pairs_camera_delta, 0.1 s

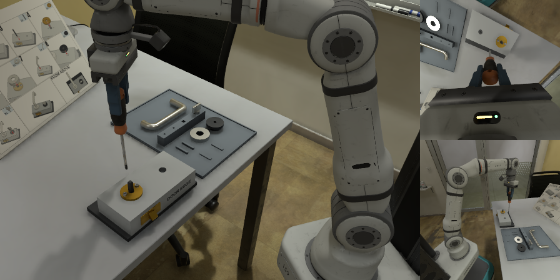R -174 -72 787, -5 78 62, -17 61 -78, 31. Base. Camera 691, 5 -78 -62

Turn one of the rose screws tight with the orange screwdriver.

position x=+8 y=-1 z=-1 rotation rx=+1.1 ry=-16.4 rz=-13.1 grip=-9 | base forward=+0 left=+0 turn_left=+0.0
